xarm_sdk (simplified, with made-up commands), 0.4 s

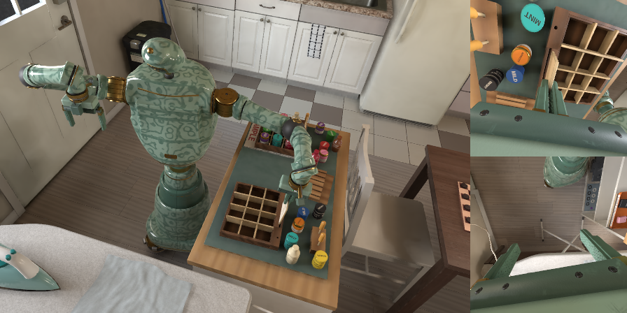R 331 -245 337, 0 0 -100, 0 100 0, 110. L 433 532 164, -10 -9 -99, -13 -99 10, 4. Base. Camera 1227 354 1149, -71 -3 -70, -11 99 6
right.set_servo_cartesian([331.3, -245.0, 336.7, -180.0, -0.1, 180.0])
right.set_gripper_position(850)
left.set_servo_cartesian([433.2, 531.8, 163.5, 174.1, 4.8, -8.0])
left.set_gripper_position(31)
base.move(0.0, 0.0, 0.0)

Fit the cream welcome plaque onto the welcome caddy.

right.set_servo_cartesian([331.2, -244.9, 336.8, -180.0, 0.0, 180.0])
left.set_servo_cartesian([431.5, 529.4, 156.2, 173.9, 4.8, -8.4])
left.set_gripper_position(0)
